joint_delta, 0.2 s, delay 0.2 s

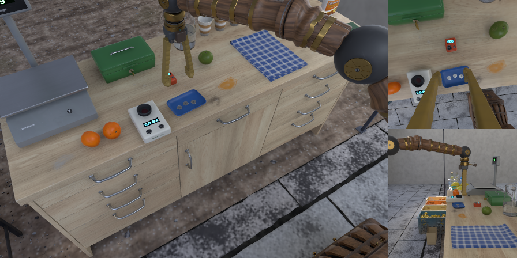R joints -24 49 49 0 82 24, 1036 450 123, -1 0 -100, -1 -100 0, 79. Camera 281 812 867, 53 -31 -79, -50 -87 0

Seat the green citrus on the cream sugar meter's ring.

R550529440495529451514
